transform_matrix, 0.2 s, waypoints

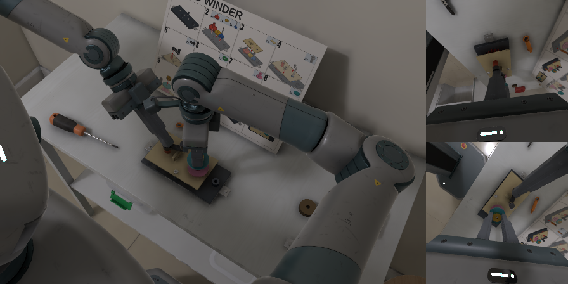R 433 46 102, 0 0 -100, 86 51 0, 25. L 433 137 84, -5 -64 -76, 100 -8 0, 0. Base. Camera 79 -203 850, 46 27 -85, 55 -84 3
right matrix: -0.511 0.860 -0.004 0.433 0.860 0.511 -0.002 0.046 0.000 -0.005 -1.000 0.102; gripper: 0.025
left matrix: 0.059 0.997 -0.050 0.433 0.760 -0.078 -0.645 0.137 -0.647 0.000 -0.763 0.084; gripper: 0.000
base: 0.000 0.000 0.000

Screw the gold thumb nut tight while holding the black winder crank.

right matrix: -0.504 0.864 0.004 0.434 0.864 0.504 -0.004 0.047 -0.005 0.001 -1.000 0.101; gripper: 0.036
left matrix: 0.058 0.997 -0.051 0.433 0.763 -0.077 -0.642 0.136 -0.644 -0.002 -0.765 0.079
